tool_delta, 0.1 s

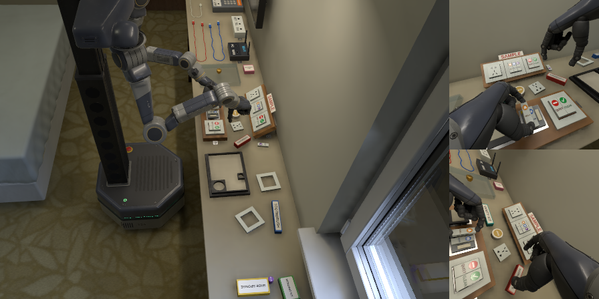R 121 1191 1186, -1 100 1, 71 0 71, 42, tips 15 8 125, 15 86 125, 6 43 74, -10 40 66, -21 39 59. L 18 1253 1311, 6 85 -52, -99 0 -11, 29, tips 15 -17 124, 15 -77 125, 6 -45 62, -10 -42 56, -22 -42 51. Base. Camera 1327, 4 77 64, 100 -6 0

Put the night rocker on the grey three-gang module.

R476509499500499519499t500500500i500500500m500500500r500500499l500500500 L500500500500500500485t501482497i502517497m500500500r500500501l500500500 B500500500
